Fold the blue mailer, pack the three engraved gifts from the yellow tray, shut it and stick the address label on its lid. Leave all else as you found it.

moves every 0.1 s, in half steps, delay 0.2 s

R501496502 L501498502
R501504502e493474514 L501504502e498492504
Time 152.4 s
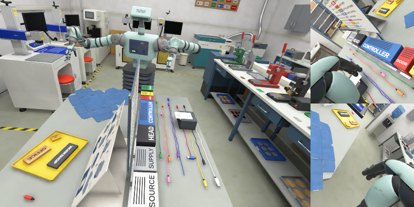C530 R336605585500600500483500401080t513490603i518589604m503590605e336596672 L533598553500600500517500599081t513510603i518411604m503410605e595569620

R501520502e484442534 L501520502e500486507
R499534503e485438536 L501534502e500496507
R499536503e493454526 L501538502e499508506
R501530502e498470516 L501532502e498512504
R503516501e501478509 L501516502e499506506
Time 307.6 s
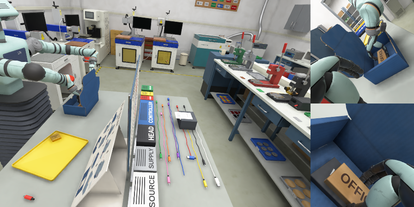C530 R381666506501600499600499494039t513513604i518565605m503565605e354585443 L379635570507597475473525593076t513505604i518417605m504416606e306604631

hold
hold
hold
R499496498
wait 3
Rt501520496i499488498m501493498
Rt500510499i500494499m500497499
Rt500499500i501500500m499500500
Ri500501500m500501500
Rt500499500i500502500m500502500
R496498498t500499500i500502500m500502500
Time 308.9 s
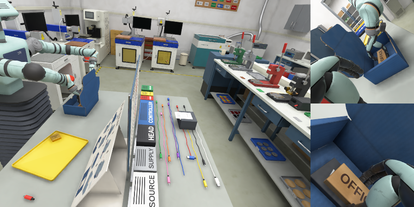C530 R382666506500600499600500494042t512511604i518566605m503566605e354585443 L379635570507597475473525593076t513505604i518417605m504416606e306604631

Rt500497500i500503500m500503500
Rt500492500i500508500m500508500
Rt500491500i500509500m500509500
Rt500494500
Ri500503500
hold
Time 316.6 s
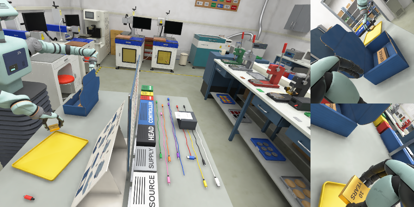C530 R376651423500600500579500561039t512514604i517566605m503566605e306566378 L379635569507597476473525593076t513505604i518417605m504416606e306604631

R496480591500536500500
R497488600500536500500
R496492603502536499500
R494494604503536498500
R494494604502534499500e591508577
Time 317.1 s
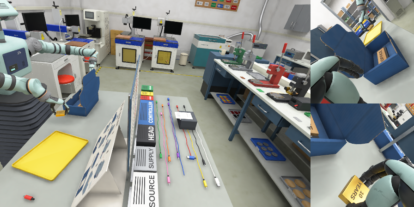C530 R375644449500600499596501530039t512514604i517566605m503566605e320564386 L379635569507597476473525593076t513505604i518417605m504416606e306604631

R499494604500530500500e590500594
R502496602500524500500e581500602
R509498602502520499500e568500604
R514496601502516499500
R514496598500512500500
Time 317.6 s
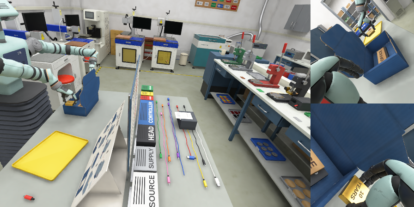C530 R376644475500600500600500505039t512514604i517566605m503566605e339565406 L379636569507597476473525593076t513505604i518417605m504416606e306604631

R513500597499510498500
R512510590501508497500
R508520578502506499500
R504516546
hold
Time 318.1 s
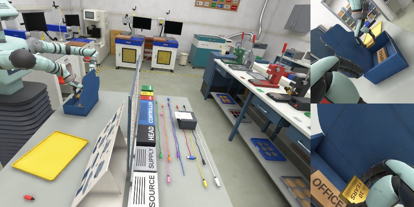C530 R381647502500600499600500495039t512514604i517566605m503566605e351567435 L379636570507597476473525593076t513505604i518417605m504416606e306604631

R498496497
hold
hold
Rt500521496i500487498m501493499
hold
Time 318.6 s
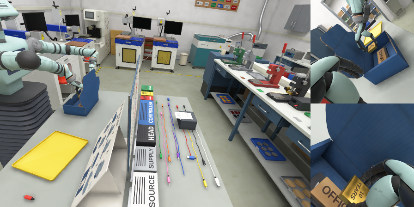C530 R382648506500600500600500494039t512514604i517566605m503566605e352570441 L379635569507597476473525593076t513505604i518417605m504416606e306604631

R498496497
hold
hold
hold
hold
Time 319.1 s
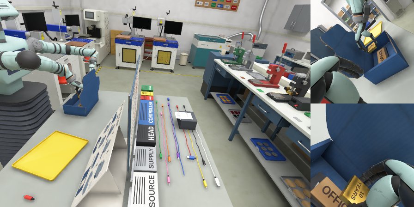C530 R382649506500600500600500494039t511514605i518566605m504567606e352570441 L379636570507597475473525593076t513505604i518417605m504416606e306604631

R499526498t503521495m500492498
R499552498
R498552497
R498542497
R496530498
R496518498
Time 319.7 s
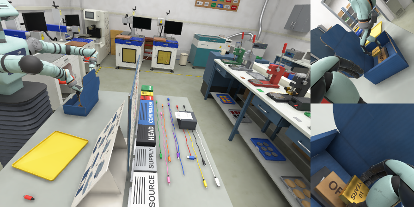C530 R382658506500600500600500494039t512514604i518566605m503567605e353577442 L379636570507597475473525593076t513505604i518417605m504416606e306604631

hold
R499498498
hold
hold
R499500498t501515497i500490498m500494499 Lt500498500i500502500m499502499
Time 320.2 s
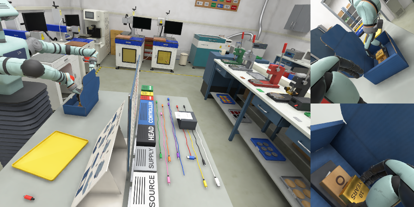C530 R382663506500600500600500494039t512514604i517566605m503566605e354581443 L379635570507597475473525593076t513505604i518417605m504416606e306604631

Rt500505500i500496500m500498500 Lt500496501i500503501m499500500
Rt500499500i500501500m500501500 Lt500491501i500506501m500502500
Rt500499500i500502500m500502500 Lt500499500i500501500m500501500
Rt500499500i500502500m500502500 Lt500502499i500499499
Rt500498500i500502500m500503500 Lt500504499
Rt500494500i500505500m500505500
Rt501488500i500510500m500510500 Li500499500
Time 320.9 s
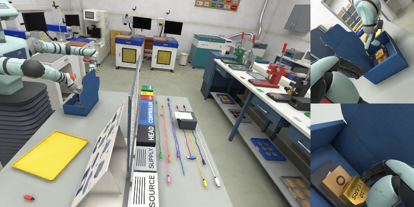C530 R382663506500600500600500494044t512511604i518568605m503568606e354581443 L379636570507597475473525593069t513501605i518420606m503419605e306604631

Rt501487500i500513500m500512500
Ri500509500m500508500
hold
hold
R498490497 L499496496
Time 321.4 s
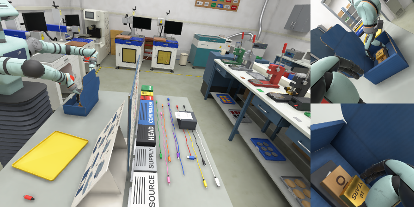C530 R382663506500600500600500494070t513498605i518581606m503581606e354581443 L379635570507597475473525593072t513503604i518418605m503419605e306604631

R496456498e499466498 L502490489501506497500
R496422498e496440493 L505486482504512495500
R497410492499492498500 L506484480504514495500
R497412485499484498500 L506482480503514493500
R496434479498476497500 L507482478503514493500
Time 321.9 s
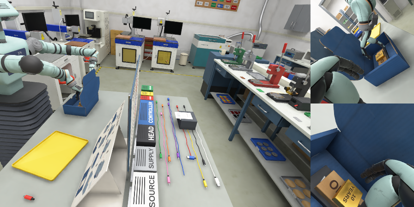C530 R382652506501600500600499495072t513497605i518582606m503581606e352570440 L380634567508597476479525595072t513503604i518418605m503419605e309604629

R497454473497468495500 L507482478504512492500
R496468469497464495500 L507484478504512492500
R495476470497464495500 L508484480504514495500
R495480470497466495500 L508482480504514495500
R495480470497466495500 L506482480503514493500
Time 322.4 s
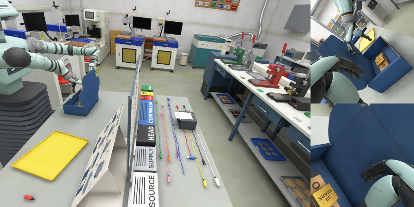C530 R381639500505600498598496520072t513497605i518582606m503581606e349564428 L383630563511597478492523597072t513503604i518418605m503419605e314604626

R495480470497464495500 L506482480503514493500
R496480472497464495500 L507484478503514493500
R496480472497466495500 L508484480503512493500
R496480469497466495500 L507484481506512494500
R496480469498464497500e471484464 L507484481506514494500
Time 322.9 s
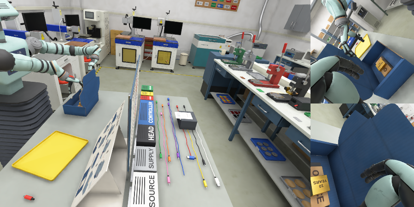C530 R380634492511599497585492552072t513497605i518582606m503581606e343563413 L385627557513597479506520598072t513503604i518418605m503419605e321603622

R495480470498464497500 L506482480503514493500
R495480470497466495500 L506482480503514493500
R495480470497466495500 L507484481503514493500
R496480472497464495500 L508484480503512493500
R497480473497464495500 L507482481504512495500
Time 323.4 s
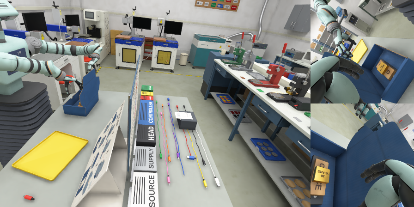C530 R380629484516599499563491577072t513497605i518582606m503581606e334559402 L388623552516597481520516597072t513503604i518418605m503419605e327601617

R499480472497464495500 L507484481504514495500
R501480476496466493500 L507484481503514493500
R501480480496466493500 L507484481504512492500
R504480481497464495500 L507484481504512492500
R506480484497462495500 L507482481503514493500
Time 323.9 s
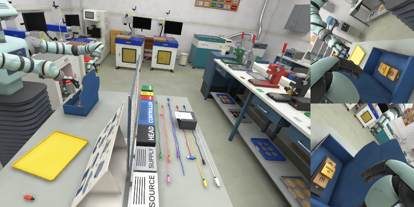C530 R380624477521598502533490594072t513497605i518582606m503581606e327555397 L391619547519596481534512593072t513503604i518418605m503419605e333598611

R508480487497464495500 L507484481503514493500
R513480491497464495500 L508484480504514495500
R517480496497464495500 L509484477504514495500
R523482502497464495500e525514520 L511490473503512493500
R528482506496464493500 L514494470503510493500
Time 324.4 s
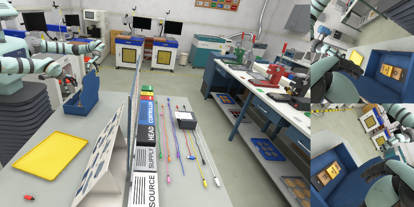C530 R383619473525597507499493600072t513497605i518582606m503581606e327562393 L393615541522596482546506588072t513503604i518418605m503419605e338595605

R531480511496466493500 L515498468502508496500
R533484514497468495500 L514502470
R536498529497472495500e546540549 L514506470
R534512540498480497500e546550551 L510508472
R520512527499490498500e528532535 L505504482
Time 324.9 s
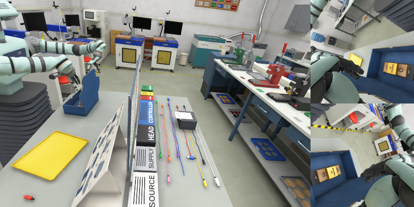C530 R391614475526596513466497594072t513497605i518582606m503581606e336566401 L398615533524596482554502584072t513503604i518418605m503419605e343593596

hold
R497496502 L496496501
hold
hold
hold
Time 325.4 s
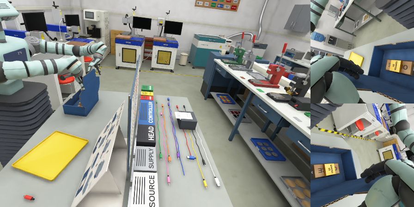C530 R396616480526595514456498590072t513497605i518582606m503581606e342573408 L400616529524595482554502584072t513503604i518418605m503419605e345594592

hold
R499498503
hold
hold
hold
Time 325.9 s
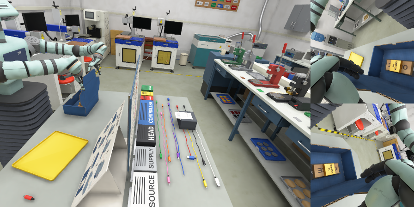C530 R397617480526595514457498590072t513497605i518582606m503581606e342573408 L400617529524595482554502584072t513503604i518418605m503419605e345594592

R496526501500504500500t500498500i500502500m500503500e504530499 L496526501502498499500t500502500i500498500m500498500
R496550501500508500500e501542494 L496550501502492499500
R495538503498520501500e497524492 L496538498501480502500m500498500
R494512506498530501500e493498490 L492514496501470502500
R490502507499536503500 L488502496501466502500
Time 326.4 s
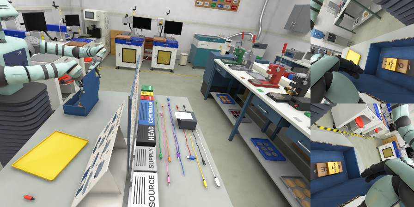C530 R397624481526596513461498592076t513495604i518584605m503583606e342578407 L400623529525596484550501587075t513505604i518416605m503417605e344598593

R487496506501538504500 L488496496501464504500
R486494507501536502500 L487496494499462503500
R487496509501536502500t501501500 L484498494498462501500
R486494512507536503500 L485496491492466503500t503499501
R487492513513532501500t505503501 L486492490486470504500t505498501m498499500
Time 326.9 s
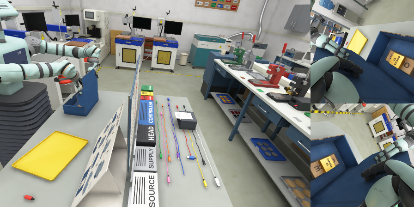C530 R394625482526596502498498600077t509493604i518584606m506583606e339572403 L397625528526596495514502599077t509506604i518416605m505417605e340600601

R489488509523524502500m497502499 L489490491479476504500t506497501m497498500
R491486504533516502500t507503501 L492488496469484504500t507496501
R494488499537506502500t507504501m497502499 L494486502463492505500t508497501m497497499
R496488493537500502500t507504502m497502500 L496486505463498505500t508497501m496497499
R497490492538498504500t507503502m497502500 L498488508463502505500
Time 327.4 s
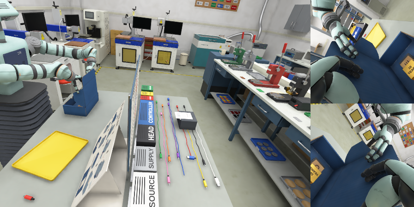C530 R392623485526595517516479596077t510494604i518584606m505583605e335573398 L394623526524595480496521598077t510506604i518416605m505418606e336604605

R497490492538498504500 L498490508462502508500t507497501
R497490492538498504500t506504501 L498490508462502508500
R497490492540498502500t504502501m499500500 L498490508462502508500m498499500
R497492495540498502500t501505501i500497500m500498500e476606499 L497492507462502508500t506496501
R497492495541496504500t500510502i500494501m501496500e477616513 L497492507461502506500
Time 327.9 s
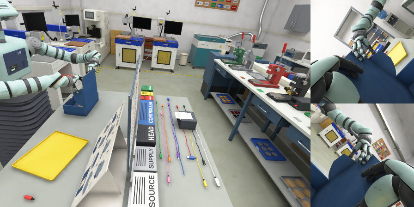C530 R391620483522584549515447584077t513494605i518584606m503584605e329590391 L394620527516584448496553585078t513506604i518416605m503416605e330615607

R497494492540496502500t500508502i500496501e478612524 L496492508461502506500t505496502m498499501
R497494492540496502500e475610535 L497494509461504506500m499500501
R497496492540494502500t501500499i500504499m500502500e476604547 L498496508463506505500t503495501e492546459
R496498491539494501500m500503500e480598556 L498498508463506505500t502495501m500501500e494552444
R496498491538492499500t502501499i500504499e481588565 L497498509462508504500t499496501i500503501m501500500e494548437
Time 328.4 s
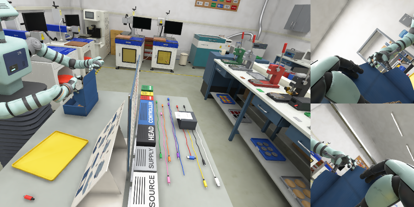C530 R391617482518561577514421560072t511495605i518579606m503581605e322617394 L394617529509561421494579561078t515506605i518416605m502415606e326626602

R497500492540492500500t503502500e485578572 L497498509462508504500t498492501i500505501m501502500e498540435
R497502492539492498500e488566577 L498500508462508504500i500505501m501502500e502532434
R496502491538492496500t503503501e492556579 L498502508463508503500i500504501e505524435
R498502489538492496500t503503501e498544580 L499502510462508501500t499501499i500496499m501500499e510514436
R498504489539490498500e502534583 L499502510462508501500t499502499e513504439
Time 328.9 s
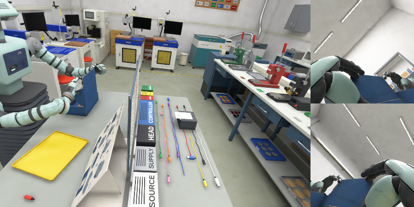C530 R391616478512530595510405529077t512494604i518584605m503584605e317639411 L394616532501530405493595530072t514503605i518421606m503417606e324638587

R499504491534492501500t503503501e504526579 L500502507467508505500t499503499m500499500e514498448
R501504494527494508500t502503501e503520570 L503502505475508509500e514498455
R504504499516496521500e496516548 L507502500487504520500t499501500
R509502503508498531500t502503501 L509502496498502533500t498501500
R511500505505500537500t501503501e486508512 L508500495501500538500t498500500
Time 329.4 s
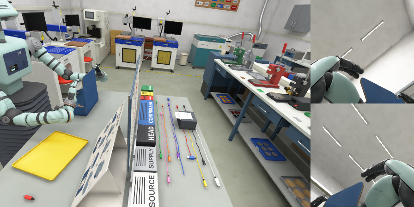C530 R392617475506501600516401500076t514495604i518584605m503584605e317649432 L396617536494500400484599501077t513506604i518416605m503416605e325641572

R511500505503500537500e484510505 L510500493501500538500
R508500509501500535500e488508500 L508500490500500533500t500499501
R507500514501500528500t501504501e489506502 L506500484500500526500t501498501
R501496531502500503500e504500517 L498496468501500504500t501497501
R497494543501500483500e514496532 L493494457501500483500
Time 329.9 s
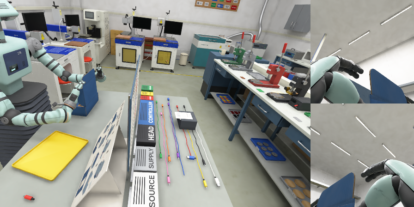C530 R395618476506500600546411498077t513494604i518584605m503584605e313651432 L399618534494500400454589502079t511508604i518416605m503416605e321645573

R496494531501500483500 L495494467499500484500t502496501
R497496514t500504501 L496496483t502496501
Lt501496501
Lt500496501
Lt500496501
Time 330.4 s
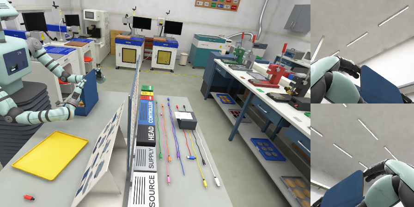C530 R396617481506500600539408497075t514496605i517584605m503584605e315651436 L398618529494500400461592502078t513506604i518416605m503416605e322644569

Rt499502500i501499500
R494496509494498494500 L494494494506502491500
R489494512485496484500t498502500 L487494492517504482500t499496501
R483494514477494477500 L482494490522506476500
R483494514475492473500 L481492489523506473500t498496500
R484496515475492473500 L482492490523506473500
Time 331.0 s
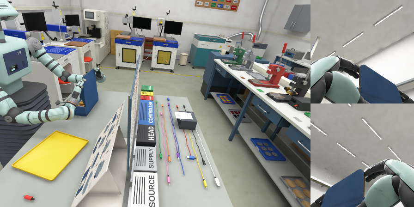C530 R395617482504505600534406503075t514496605i518584605m503584605e316650435 L397618528493506400467594507077t514505605i517416605m503416605e323643570

R484496515474492474500t497502500 L482494490523506473500t497496500
R483494514474492474500t496501500i501498501 L481494489523506473500i501501501
R483494514475492473500t495501500 L480494492523506473500t496497500
R483496514477492472500t494502500 L480496492522508471500t495497500
R482500512477492472500 L482498490522508471500
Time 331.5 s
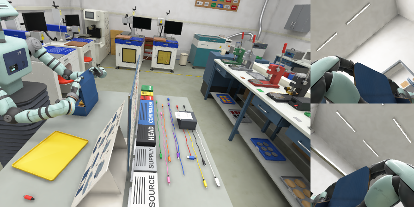C530 R391617485501528596512405528076t515495605i517584605m503584605e320646430 L393617526492528404491595529076t515505604i517415605m503416605e326640574

R481500510477492472500 L482500490521508470500t494496501i501502501
R481500510479492471500t494504500 L479500490521508470500i502502500
R481502510479492471500t494504501 L480500492521508470500t494495501
R481502510479492471500 L480502492521510470500i502503500
R486500507483492478500t494505501 L483502492516508477500i502500499
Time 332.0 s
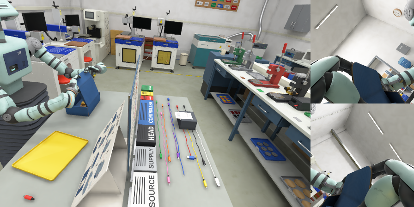C530 R386619487505548588487413548078t514493604i517584606m503584605e323642426 L388619524497548412518587547078t514506604i517415606m503416605e327638577

R493498504492496488500t494506501 L491500494507504488500i502499498
Li502497497
hold
R498496501499498498500t495506500 Lt495495500i502497497
Ri501500499
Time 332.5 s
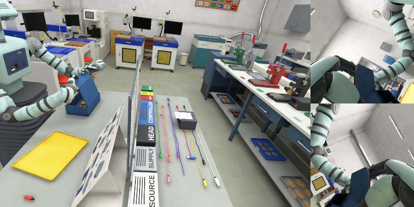C530 R384620488509557582472422557076t512494605i518583606m503584605e325640424 L386620524501556417533578553076t512505604i517418605m503416605e328637579

R497496502 Li501499500
Rt496505500 Lt497495501
Li501500502
Li501501502
R497498502497498495500i501500501 L498498497507502496500t498496501
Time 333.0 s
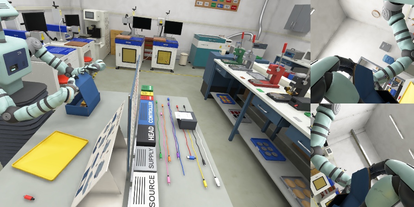C530 R384620488509557582472423557076t512495604i517583605m503584605e325640424 L386620524501557418533578554076t511505604i518415603m503416605e328637579

R499502506485498488500t497505500 L497502495516502487500i501502501
R499504510475496483500i502500501 L497504492526502481500i500503501
R499506510471496481500 L499506491529502479500t498497500
R502506511469498482500t497503501i501498501 L500508493530502480500t498498500i500504501e513486498
R500508512468500485500t496501501 L500508493531500485500
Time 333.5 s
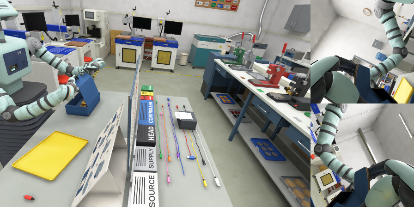C530 R384621489513566574465433566075t512497604i518585605m503584605e328637422 L386621523506567426541566563075t512503605i518415605m503416605e330634580

R499508510466502489500i500497500 L500508493532498486500t498500499
R501508509466504491500t497500500 L499510491534494490500t498501499
R500508507466508496500 L500510493534492494500t498502499
R501508504468512499500t498499499 L499510496532488498500
R499508503476514499500 L499508498523486499500t499502500
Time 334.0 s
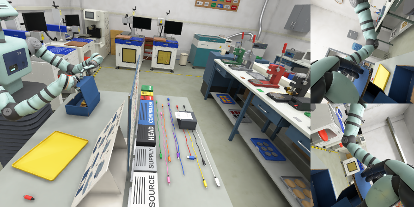C530 R385624491521583552461458582072t512498605i518583605m503584605e332631420 L386624522517583446546542578073t512502605i518417605m503416605e332632581

R499502503488508500500t498499500 L500502500512492500500
R499500503496502501500t499500500i500501500 Lt499501500i500499500
hold
L499500498500500500500m501502500
Rm500499501
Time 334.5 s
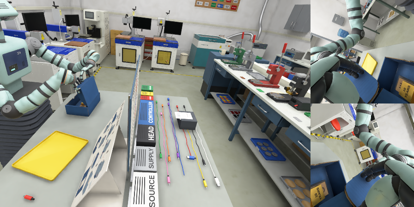C530 R385626491524590535468473591077t511494604i518582605m503584605e334627418 L386626522521590463540527588077t512506604i518418606m503415605e333630583

Ri499500500 Lt500499500
Rt499502501m500498501 L499498503496502501500
R500498500t500503501 L501492509481510503500t500498501
R499500498500498500500 L503488512471510507500
R499500498 L506488513474500512500t500497501
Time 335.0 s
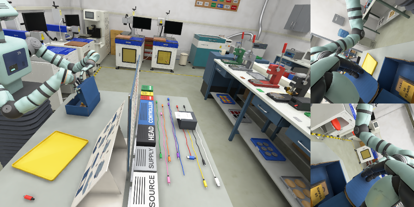C530 R385626491524590535468473591078t512494604i518583605m503585605e334627418 L386626522521590462540528587078t512506604i518417606m504416605e333630583

R499500498499498503500m501496500 L508490509480490518500
R499500498t500503500 L512492504487482520500m500499500e496508491
R498500497500498500500m502495500 L513492501492476524500e495508489
R499500496 L513492498492474527500
R499500496500498500500m501494501 L514492500490474525500t499499500
